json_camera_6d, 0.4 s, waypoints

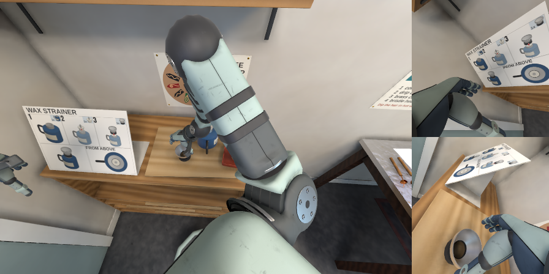R -108 46 667, 0 61 79, -86 -41 32, 81, tips 13 -15 101, 18 94 101, 3 94 102, -11 95 100. L -458 103 376, 0 61 79, 69 57 -44, 81, tips 13 10 103, 18 -89 104, 3 -89 105, -11 -90 102. Base. Head -44 52. Camera 660, 0 -61 -79
{"right": {"position": [-0.108, 0.046, 0.667], "rotation": [-0.516, 0.676, -0.525, -0.856, -0.405, 0.320], "gripper": 0.081, "thumb": [0.013, -0.015, 0.101], "index": [0.018, 0.094, 0.101], "middle": [0.003, 0.094, 0.102], "ring": [-0.011, 0.095, 0.100]}, "left": {"position": [-0.458, 0.103, 0.376], "rotation": [0.720, -0.549, 0.424, 0.694, 0.571, -0.439], "gripper": 0.081, "thumb": [0.013, 0.010, 0.103], "index": [0.018, -0.089, 0.104], "middle": [0.003, -0.089, 0.105], "ring": [-0.011, -0.090, 0.102]}, "base": [0.000, 0.000, 0.000], "head": [-0.767, 0.914]}

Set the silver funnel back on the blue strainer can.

{"right": {"position": [-0.107, 0.054, 0.679], "rotation": [-0.516, 0.677, -0.525, -0.857, -0.405, 0.320], "gripper": 0.081, "thumb": [0.013, -0.013, 0.102], "index": [0.018, 0.094, 0.101], "middle": [0.003, 0.093, 0.103], "ring": [-0.011, 0.094, 0.101]}, "left": {"position": [-0.458, 0.103, 0.376], "rotation": [0.720, -0.549, 0.424, 0.694, 0.571, -0.438], "gripper": 0.081, "thumb": [0.013, 0.010, 0.103], "index": [0.018, -0.089, 0.104], "middle": [0.003, -0.089, 0.105], "ring": [-0.011, -0.090, 0.102]}, "base": [0.000, 0.000, 0.000], "head": [-0.766, 0.913]}
